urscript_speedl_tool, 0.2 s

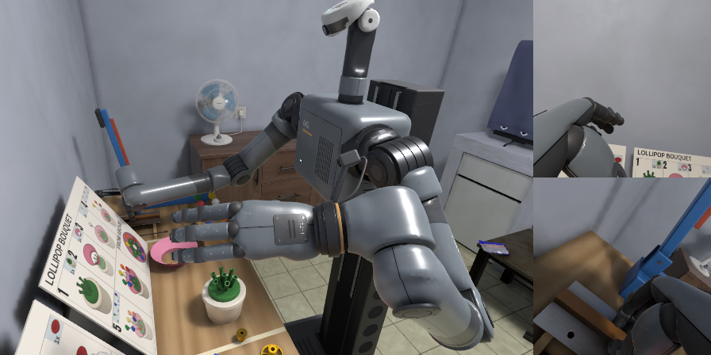R -441 602 919, -1 100 2, -34 -2 94, 14, tips 16 31 124, 25 62 125, 6 62 124, -13 40 65. L -52 241 351, -65 52 55, 75 33 57, 96, tips 17 13 122, 29 -106 123, 6 -107 125, -18 -107 121. Base. Camera 1415, 2 42 91, 100 -5 0

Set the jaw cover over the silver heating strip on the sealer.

speedl(in_tool([0.001, 0.000, -0.008, 0.00, 0.00, 0.00]), a=5) # right
rq_move(255) # right
set_thumb([0.003, 0.010, -0.004]) # right
set_index([0.000, -0.007, -0.003]) # right
set_middle([0.000, -0.005, -0.001]) # right
set_ring([0.000, 0.000, -0.009]) # right
speedl(in_tool([0.000, 0.000, 0.000, 0.00, 0.00, 0.00]), a=5) # left
rq_move(0) # left
set_thumb([0.000, 0.000, 0.000]) # left
set_index([0.000, 0.000, 0.000]) # left
set_middle([0.000, 0.000, 0.000]) # left
set_ring([0.000, 0.000, 0.000]) # left
set_base([0.000, 0.000, 0.00])
